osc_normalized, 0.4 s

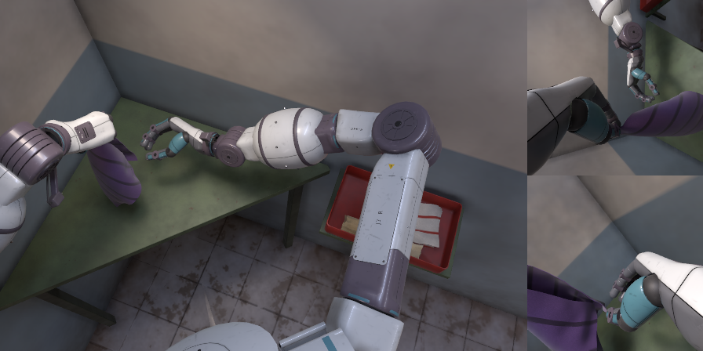R 783 -23 197, 0 94 -34, 100 -3 -8, 21, tips 22 39 152, 29 79 154, 6 80 154. L 742 80 420, 63 23 -74, -18 97 14, 0, tips 19 -53 153, 25 -67 155, 5 -60 154. Base. Camera 111 -87 1286, 40 -16 -90, -38 -92 0

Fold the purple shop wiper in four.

[0.032, 0.035, -0.025, 0.038, 0.012, -0.034, 0.75, 0.003, 0.009, 0.001, 0.002, -0.013, -0.001, -0.002, -0.011, -0.002, 0.000, 0.000, 0.000, 0.000, 0.000, 0.000, 1.00, 0.000, 0.000, 0.000, 0.000, 0.000, 0.000, 0.000, 0.000, 0.000, 0.000, 0.000, 0.000]
